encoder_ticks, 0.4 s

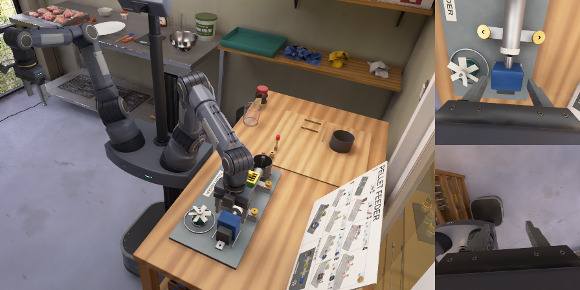R joints -32 -13 -24 88 -26 105 2, 301 -339 250, 0 0 -100, 0 -100 0, 70. L joints -12 21 -68 80 8 76 127, 363 529 104, 1 0 -100, -1 100 0, 78. Torso joints 585. Base. Camera 993 742 910, -72 -31 -62, -44 90 5
1682,1904,1773,3054,1754,3239,2073,70,1917,2281,1276,2953,2135,2912,3496,78,585,0,0,2048

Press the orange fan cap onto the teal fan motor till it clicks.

1682,1905,1772,3053,1754,3239,2073,70,1742,2116,1168,2983,1974,2968,3607,38,585,0,0,2048
